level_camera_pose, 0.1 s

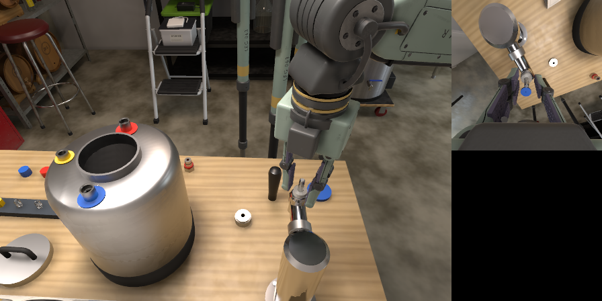R 101 342 280, 0 100 0, -85 0 53, 29. Base. Camera 553, -3 69 72, 100 4 0
R525585320500600500415500553029 B500500500

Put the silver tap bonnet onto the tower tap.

R525585320500600500416500554035
